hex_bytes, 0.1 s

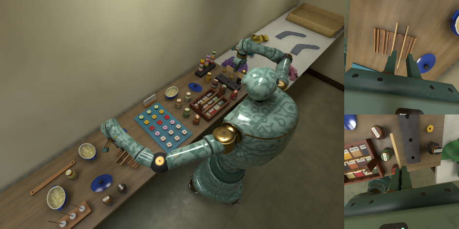R 494 885 1043, 0 100 0, 73 0 68, 4. L -274 951 439, 0 100 -2, -83 1 56, 24. Base. Camera 1958, 2 82 58, 100 -2 0

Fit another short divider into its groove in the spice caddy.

800800800800800800FFA7C181A8D0800800800C7D800800800
